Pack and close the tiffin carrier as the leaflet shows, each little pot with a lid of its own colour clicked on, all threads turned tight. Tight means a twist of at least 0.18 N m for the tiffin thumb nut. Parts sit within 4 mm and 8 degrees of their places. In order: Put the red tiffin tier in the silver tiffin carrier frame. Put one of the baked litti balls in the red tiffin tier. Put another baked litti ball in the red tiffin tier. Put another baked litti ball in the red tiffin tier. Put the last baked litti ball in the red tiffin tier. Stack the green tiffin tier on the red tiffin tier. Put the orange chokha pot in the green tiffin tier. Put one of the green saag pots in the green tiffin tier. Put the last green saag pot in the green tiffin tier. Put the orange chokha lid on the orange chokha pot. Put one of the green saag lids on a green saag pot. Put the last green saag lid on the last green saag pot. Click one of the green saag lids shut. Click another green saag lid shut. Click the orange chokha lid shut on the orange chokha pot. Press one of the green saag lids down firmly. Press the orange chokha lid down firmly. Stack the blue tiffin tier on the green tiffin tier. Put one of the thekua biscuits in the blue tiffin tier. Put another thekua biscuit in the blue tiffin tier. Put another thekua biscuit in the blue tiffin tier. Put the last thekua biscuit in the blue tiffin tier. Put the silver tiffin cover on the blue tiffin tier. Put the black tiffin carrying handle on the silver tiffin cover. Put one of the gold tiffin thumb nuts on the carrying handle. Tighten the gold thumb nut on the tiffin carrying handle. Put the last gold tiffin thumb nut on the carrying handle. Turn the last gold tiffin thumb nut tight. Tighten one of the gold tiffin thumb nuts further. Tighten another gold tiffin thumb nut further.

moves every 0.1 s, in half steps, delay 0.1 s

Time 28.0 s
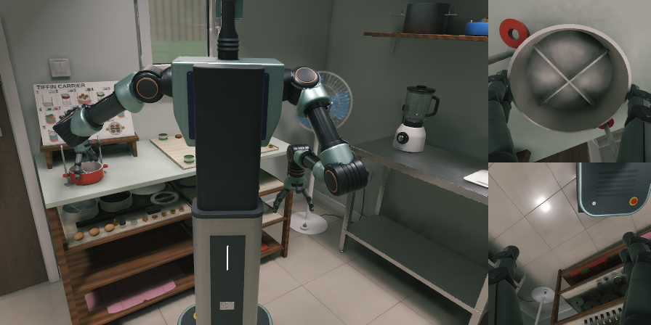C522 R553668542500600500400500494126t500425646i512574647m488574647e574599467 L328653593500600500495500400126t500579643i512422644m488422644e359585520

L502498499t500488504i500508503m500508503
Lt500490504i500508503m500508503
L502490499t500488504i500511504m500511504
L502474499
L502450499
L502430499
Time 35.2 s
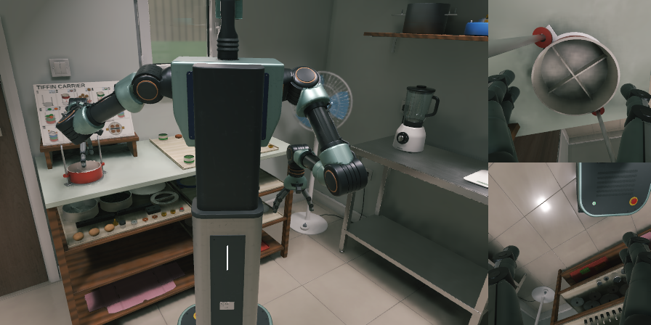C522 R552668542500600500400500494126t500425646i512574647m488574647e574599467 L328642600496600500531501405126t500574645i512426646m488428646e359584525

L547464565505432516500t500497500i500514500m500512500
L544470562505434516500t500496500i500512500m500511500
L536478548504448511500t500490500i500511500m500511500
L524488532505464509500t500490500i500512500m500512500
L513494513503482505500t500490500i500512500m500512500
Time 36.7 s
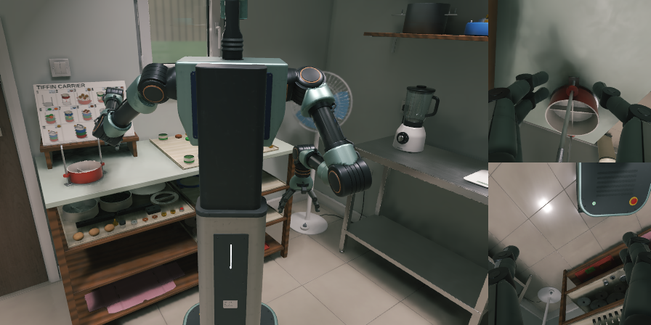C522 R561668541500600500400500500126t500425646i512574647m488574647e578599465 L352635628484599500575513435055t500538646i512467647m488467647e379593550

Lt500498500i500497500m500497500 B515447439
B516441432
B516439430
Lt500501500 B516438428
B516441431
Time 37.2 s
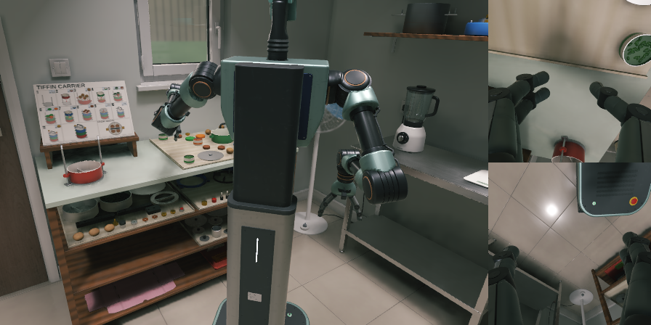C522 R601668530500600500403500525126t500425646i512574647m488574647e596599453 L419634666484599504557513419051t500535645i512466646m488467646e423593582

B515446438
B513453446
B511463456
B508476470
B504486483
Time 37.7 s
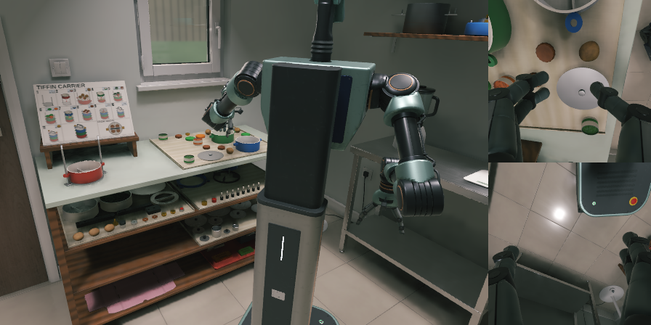C522 R631669514499600500410499544126t500425646i512574647m488574647e611598438 L481633683484598508539513409052t500535645i512466646m488466646e470593602

hold
hold
hold
hold
hold
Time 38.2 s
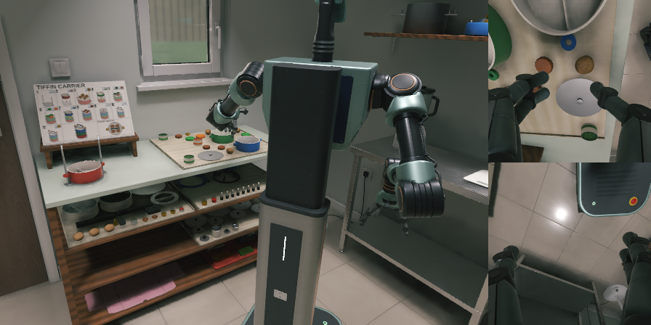C522 R632668512500600500411500545126t500425646i512574647m488574647e612599436 L485634684485599508538513408052t500535645i512466646m488466646e476593604

hold
hold
hold
L499522487
L499548475
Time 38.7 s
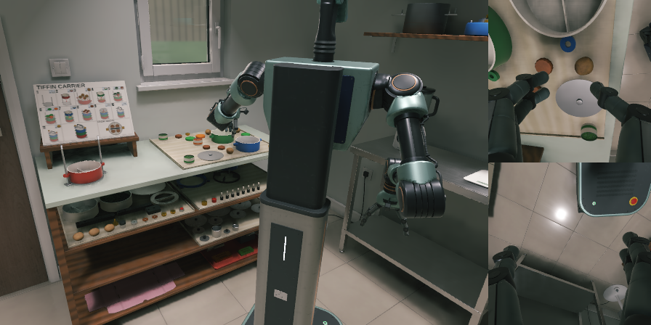C522 R632668512500600500411500545126t500425646i512574647m488574647e612599436 L485635684485599508538513408052t500535645i512466646m488466646e476593604

L500572472
L499586475
L500578484
L500556493
L501526497
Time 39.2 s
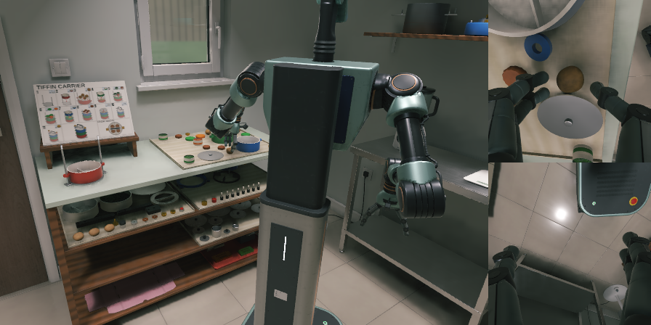C522 R632668512500600500411500545126t500425646i512574647m488574647e613599436 L485655678485599508538513408052t500535645i512466646m488466646e476599597

hold
hold
hold
Lt500492500i500508500m500508500
Lt500488500i500512500m500512500
Lt500488500i500512500m500512500
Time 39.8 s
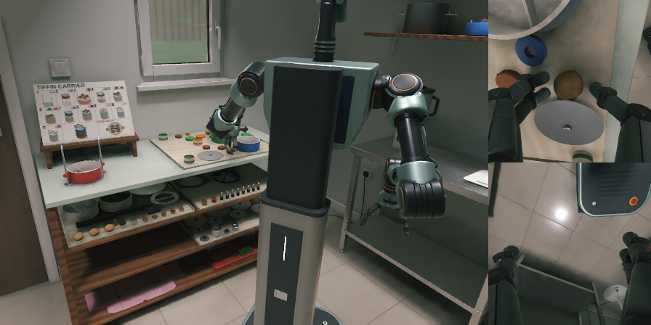C522 R632668512500600500411500545126t500425646i512574647m488574647e613599436 L485657678485599508538513408045t500532645i512469646m488470647e477600596

Lt500495500i500504500m500504500
Lt500497499i500501499m500502499
Lt500492497i500504498m500506498
Lt500488496i500508498m500510497
Li500508498
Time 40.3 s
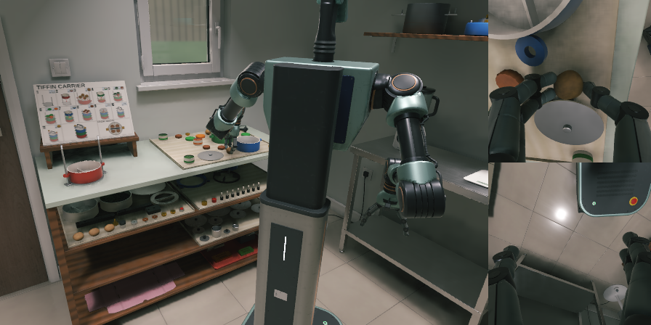C522 R632668512500600500411500545126t500425646i512574647m488574647e612599436 L485657678485599508538513408032t500524645i512476646m488475646e477600596

L499484498t500488496i500509498m500511497
L497462499m500511497
L480438505502510499500
L452420513500526500500
L425414519500538500500
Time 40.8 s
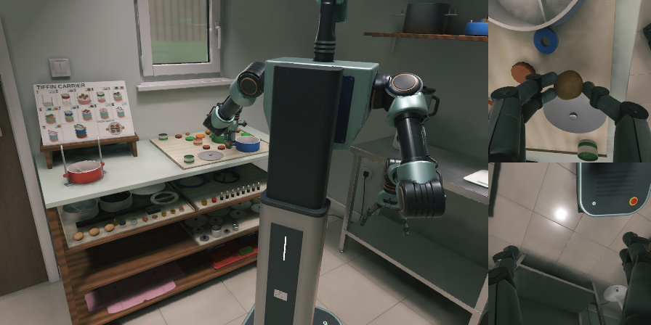C522 R633668512500600500411500545126t500425646i512574647m488574647e613599436 L480645680486599509529513405030t500524645i512477646m488476646e470595597

L411414526500546500500
L404420527500550500500
L398422532500552500500
L399426531500552500500
L404432530500552500500
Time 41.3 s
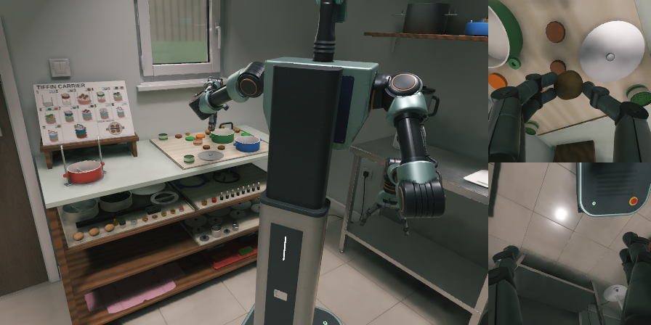C522 R632668512500600500411500545126t500425646i512574647m488574647e613599436 L454624689492599515484513402030t500524645i512477646m488476646e458577601

L415442526500546500500
L436456518501534502500
L464474510501522502500
hold
L501496497
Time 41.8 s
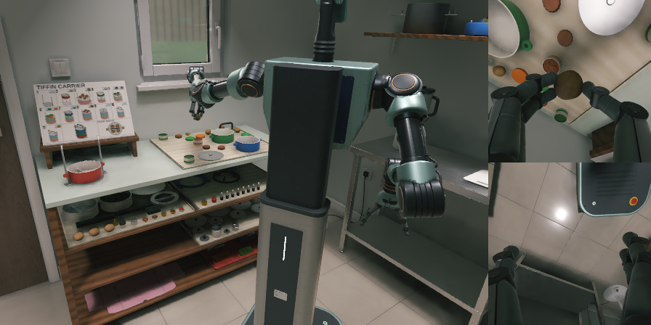C522 R632668512500600500411500545126t500425646i512574647m488574647e613599436 L439615693497599516458513410030t500524645i512477646m488476646e460569608

hold
L501496497501500502500
hold
hold
B499502503
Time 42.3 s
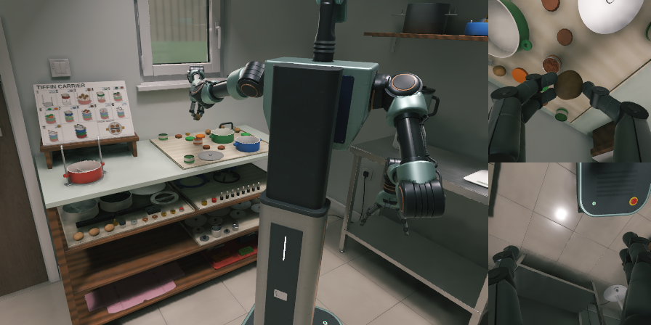C522 R632668512500600500411500545126t500425646i512574647m488574647e613599436 L439615693496599516457513410030t500524645i512477646m488476646e460569607

B496509513
B491519528
B487528542
B483535553
B479541562
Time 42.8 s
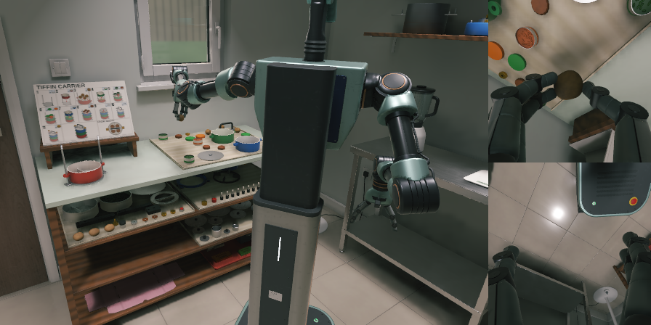C522 R622669520499600500407499537126t500425646i512574647m488574647e610598441 L412614681494599516466513407030t500524645i512477646m488476646e444569600

B477546569
B476547572
B476545571
B477544569
B480540562
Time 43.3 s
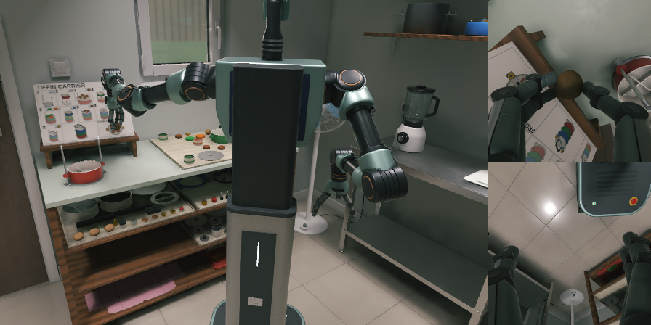C522 R587668535500600500401500511126t500425646i512574647m488574647e598599455 L342615636491599514492513401030t500524645i512477646m488476646e397569566

L506494499 B483534553
B487526541
B491519529
B496509513
hold
